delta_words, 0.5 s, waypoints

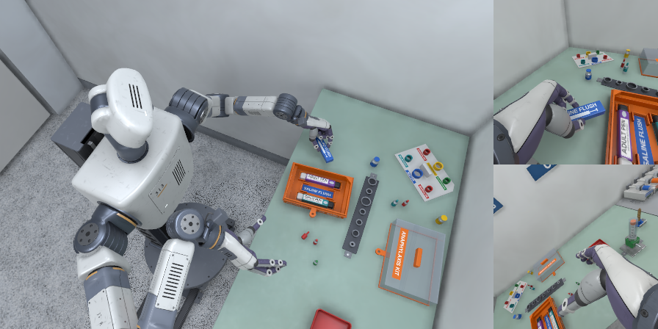R 42 825 212, 75 50 43, 37 22 -90, 96, tips 15 -12 123, 21 106 124, 4 106 125, -13 107 122, -28 104 102. L 260 1091 634, 24 83 -50, -94 7 -33, 12, tips 15 -28 124, 15 -65 125, 6 -45 63, -10 -42 57, -22 -42 51. Base. Camera 1171, -2 89 46, 100 2 0

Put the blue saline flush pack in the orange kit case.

R right 0 L left 14 up 11 near 81 tipaway 1 ccw 33 tipright 4 close 12t502479493i503521493m500500500r500499499l501501501 B500500500
